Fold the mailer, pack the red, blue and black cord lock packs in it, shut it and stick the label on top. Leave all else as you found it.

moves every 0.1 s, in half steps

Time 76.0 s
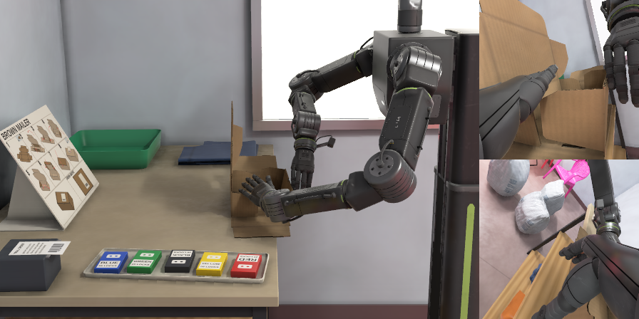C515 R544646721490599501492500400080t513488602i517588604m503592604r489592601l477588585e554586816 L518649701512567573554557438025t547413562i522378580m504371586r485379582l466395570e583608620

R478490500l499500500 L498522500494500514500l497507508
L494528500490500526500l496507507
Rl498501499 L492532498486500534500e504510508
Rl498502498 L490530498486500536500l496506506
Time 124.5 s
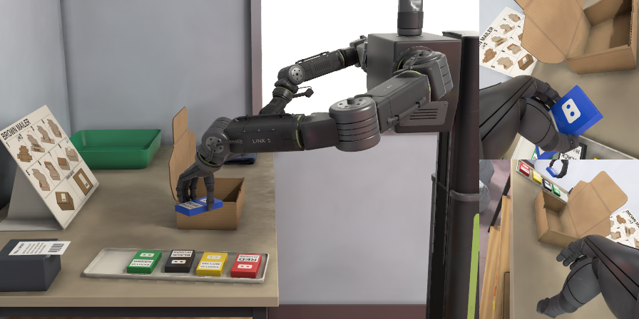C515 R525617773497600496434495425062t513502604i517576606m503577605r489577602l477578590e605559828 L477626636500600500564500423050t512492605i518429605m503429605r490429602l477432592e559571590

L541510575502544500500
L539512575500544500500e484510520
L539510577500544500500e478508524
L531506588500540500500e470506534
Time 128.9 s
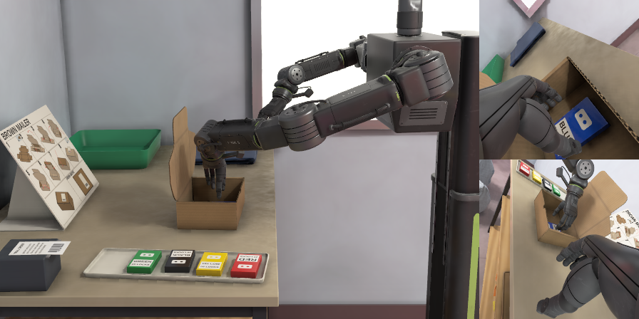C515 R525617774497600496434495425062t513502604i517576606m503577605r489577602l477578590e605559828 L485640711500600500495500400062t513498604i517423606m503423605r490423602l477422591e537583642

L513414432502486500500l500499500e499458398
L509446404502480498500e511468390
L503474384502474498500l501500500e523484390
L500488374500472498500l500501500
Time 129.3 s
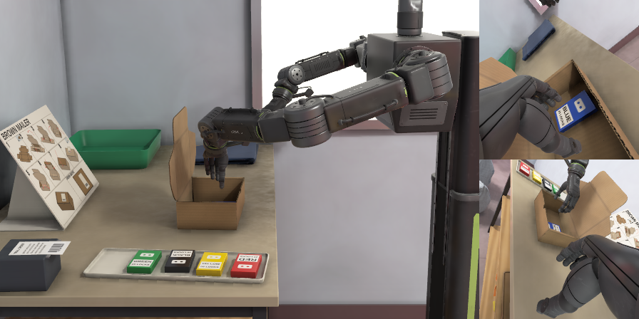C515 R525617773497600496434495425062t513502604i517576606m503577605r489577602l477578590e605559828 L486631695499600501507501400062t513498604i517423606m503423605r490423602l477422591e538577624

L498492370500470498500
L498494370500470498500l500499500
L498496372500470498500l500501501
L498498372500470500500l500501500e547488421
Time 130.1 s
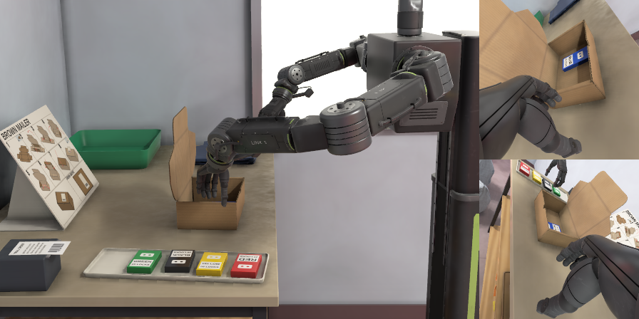C515 R525617773497600496434495425062t513502604i517576606m503577605r489577602l477578590e605559828 L486630654500600501543501410062t513498604i517423606m503423605r490423602l477422591e555574594

L529502426498456500500
L533504432500454500500
L533504432500454500500
L533504432500454500500
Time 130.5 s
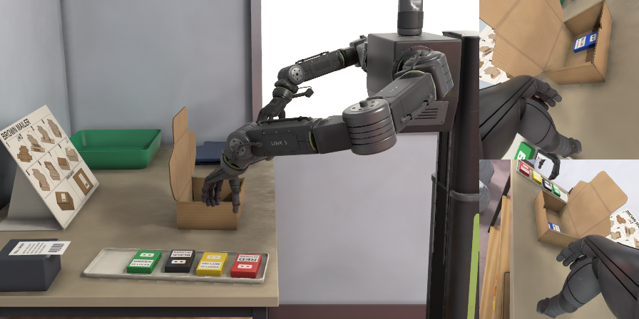C515 R525617773497600496434495425062t513502604i517576606m503577605r489577602l477578590e605559828 L491631642499600500566500425062t513498604i517423606m503423605r490423602l477422591e565572585

L533504432500454500500
L533504434500454500500e552482465
L533504434500454500500
L533502432500456500500
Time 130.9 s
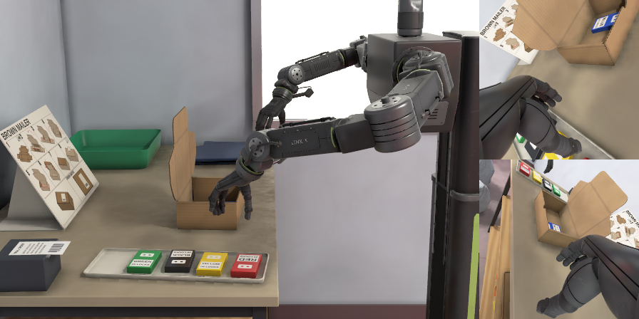C515 R525617773497600496434495425062t513502604i517576606m503577605r489577602l477578590e605559828 L496631630499600500584501446062t513498604i517423606m503423605r490423602l477422591e575569578

L533504432500456498500
L533504432500454498500
L533504434500454500500
L529510432500456500500
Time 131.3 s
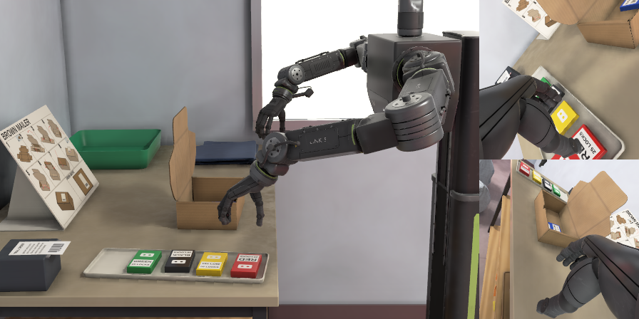C515 R525617773497600496434495425062t513502604i517576606m503577605r489577602l477578590e605559828 L502632619500600500595500470062t513498604i517423606m503423605r490423602l477422591e584568574

L517538432500464500500
L505564436500474500500
L499560454
L500534476500494500500
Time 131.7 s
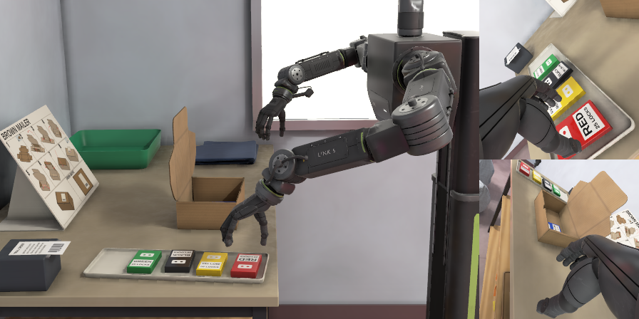C515 R525617773497600496434495425062t513502604i517576606m503577605r489577602l477578590e605559828 L502641609500600500599500484062t513498604i517423606m503423605r490423602l477422591e588569573

L502510492
hold
hold
hold
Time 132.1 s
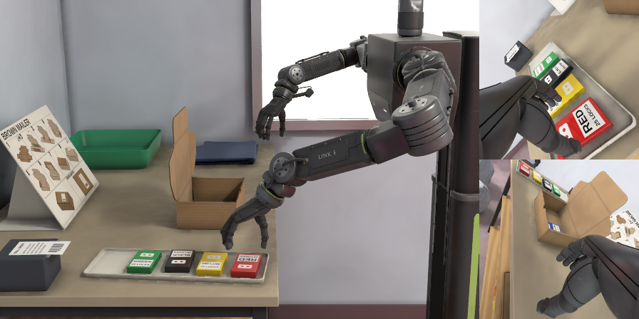C515 R525617773497600496434495425062t513502604i517576606m503577605r489577602l477578590e605559828 L503642609500600500599500485062t513498604i517423606m503423605r490423602l477422591e588570573

L502524500
L502546500500502500500
L504552502
L504542500
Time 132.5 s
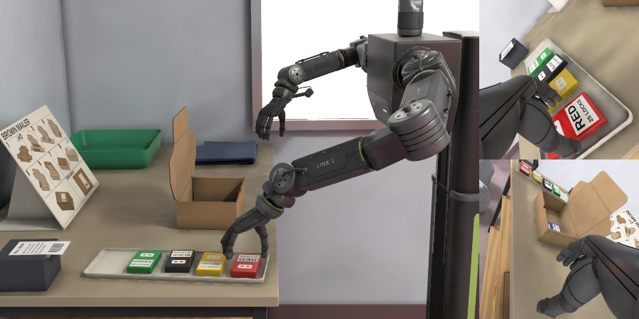C515 R525617773497600496434495425062t513502604i517576606m503577605r489577602l477578590e605559828 L503648609500600500599500484062t513498604i517423606m503423605r490423602l477422591e586572574

L504532500
L502526500
hold
L502508500
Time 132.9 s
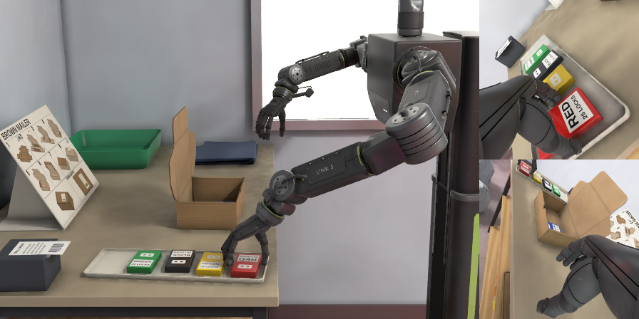C515 R525617773497600496434495425062t513502604i517576606m503577605r489577602l477578590e605559828 L503652609500600500599500484062t512498604i517423606m503423605r490423602l477422591e585574575

Lt500496500m500503500r500503500l500501501
L502508498t501494501i500506500m500505500r500506500l500503501
Lt501493501i500509500m500505500l500504501
Lm500505500r500505500l500505500
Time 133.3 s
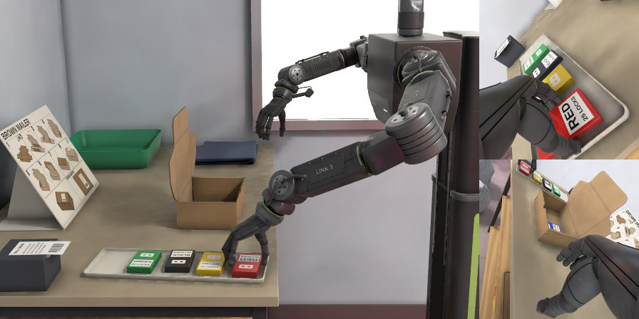C515 R525617773497600496434495425062t513502604i517576606m503577605r489577602l477578590e604559828 L503652609501600500599499484056t512498604i517430606m503428605r490428602l477427592e585574575

Lt501494500i501502499m500505500r500504500l500503500
Lt501495500i501502500l500500499
Ll499498498
Li500502500r500504500l499501498
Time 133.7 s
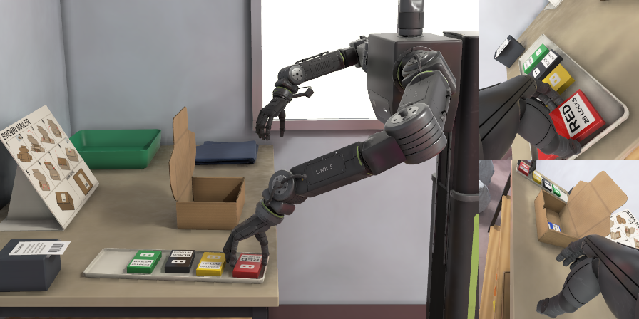C515 R525617773497600496434495425062t513502604i517576606m503577605r489577602l477578590e604559828 L503652609501600500599499484054t512498604i518432606m503432605r490432602l477431593e585574575

Lt501489501i499504500m500502500r500505500l499504498
Lt501483500i499506499m500503499
Lt501481500i500506499m500503499r500501500l500502500
Lt501480499i500507499m500504499r500501500l500502500
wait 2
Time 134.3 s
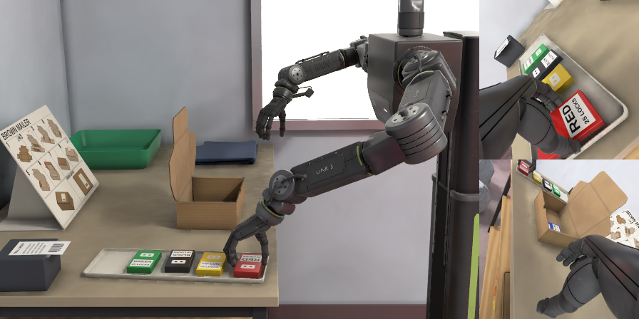C515 R526617773497600496434495425062t513502604i517576606m503577605r489577602l477578590e605559828 L503652609501600500599499484051t512497604i518434605m503433605r490433602l477436591e585574575

L500486498
L500462500
L500426510500508504500r500502500
L504406526500516502500e512460488
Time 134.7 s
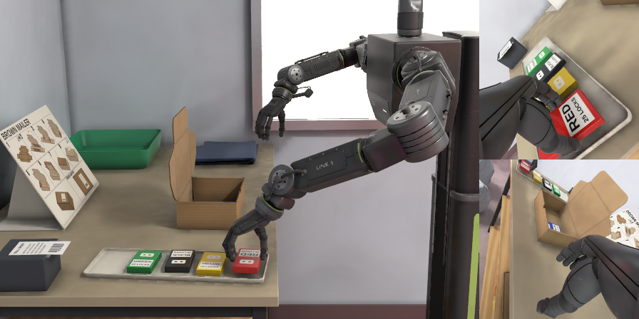C515 R525617773497600496434495425062t513502604i517576606m503577605r489577602l477578590e605560828 L502647609500600500599500483050t512495604i517433605m503433605r489433602l477436591e587572574

L495420544500528502500e494468496
L485450558500538500500
L473474564500544500500
L471484566500546500500
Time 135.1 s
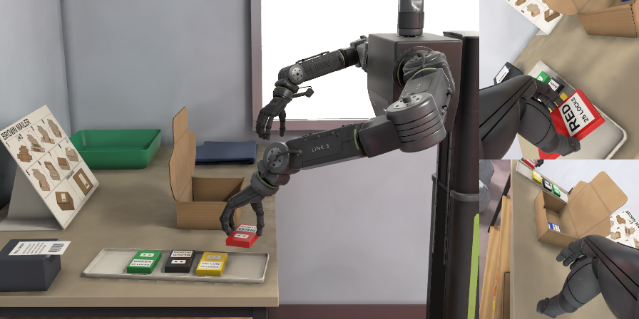C515 R525617773497600496434495425062t513502604i517576606m503577605r489577602l477578590e605559828 L501636618500600500593500464050t512495604i517433605m503433605r489433602l477436591e584568574

L471484566502546500500
L473484566502546500500
L471482566500546500500
L471484566500546500500
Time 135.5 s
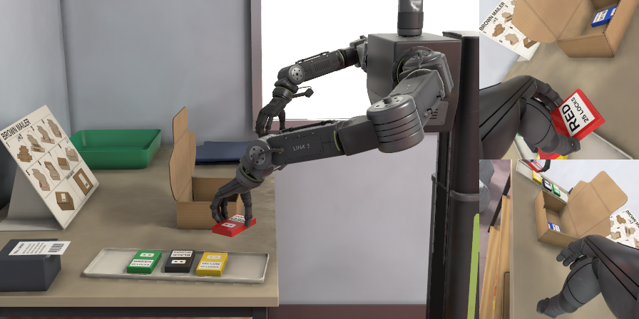C515 R525617773497600496434495425062t513502604i517576606m503577605r489577602l477578590e605559828 L495634629500600500580500440050t512495604i517433605m503433605r489433602l477436591e575569578

L471484566500546500500
L471484564500548500500t499483499i500508499m500505499
L471484564502546502500
L471484564502546502500
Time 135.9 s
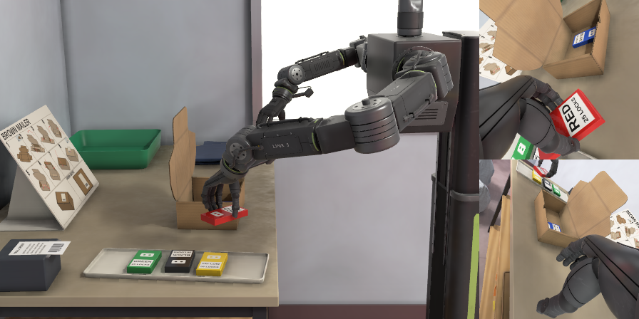C515 R525617773497600496434495425062t513502604i517576606m503577605r489577602l477578590e605559828 L490631640500600500560500420050t512495604i518433605m503433605r489432602l477436591e565571585

L471484564500546502500
L473486568500546500500
L481488584500544500500e435504565
L491492604500542500500
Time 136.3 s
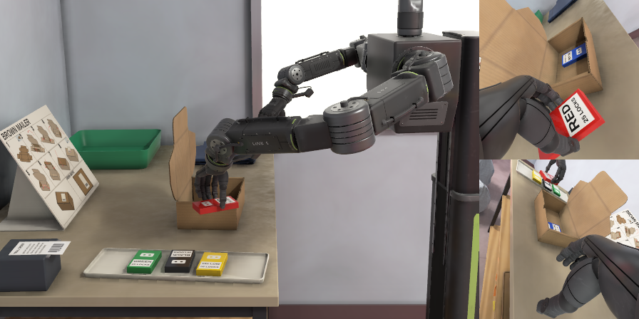C515 R525617773497600496434495425062t513502604i517576606m503577605r489577602l477578590e605559828 L485629652501600500537500407050t511495604i518433605m503433605r489432602l477436591e555573594

L498494618500540502500
L500496626500540502500
L502496626500540502500
L500500626500540502500e445508603
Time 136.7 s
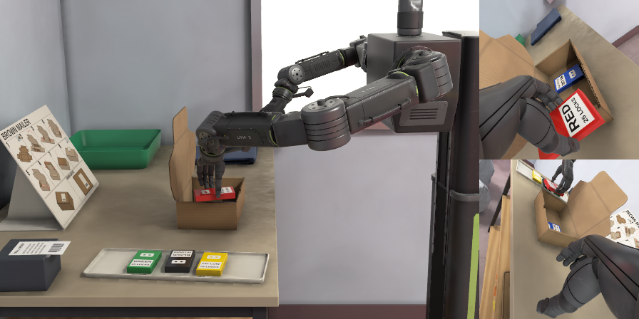C515 R525617773497600496434495425062t513502604i517576606m503577605r489577602l477578590e605559828 L484629673500600500513500401050t511495604i518433605m503433605r489432602l477436591e545575608

L494514620500534500500e453512611
L489528610500526500500e461514616
L491528574500516500500
hold
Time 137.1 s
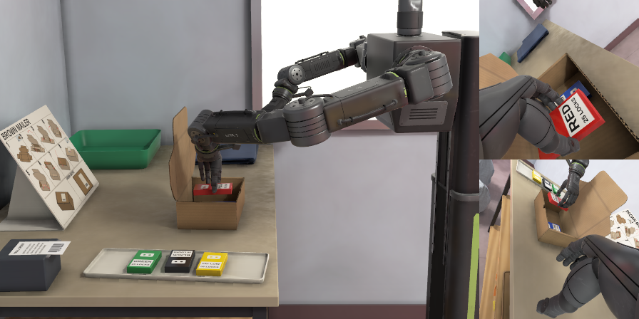C515 R525617774497600496434495425062t513502604i517576606m503577605r489577602l477578590e605559828 L482632692501600500495500400050t511495604i518433605m503433605r489432602l477436591e538577626

L502504508
hold
hold
L502498498
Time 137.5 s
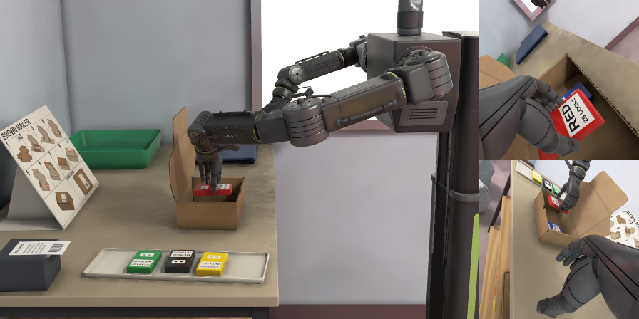C515 R525617773497600496434495425062t513502604i517576606m503577605r489577602l477578590e605559828 L482633693500600500495500400050t511495604i518433605m503433605r489432602l477436591e537577627

hold
hold
L500498496
hold
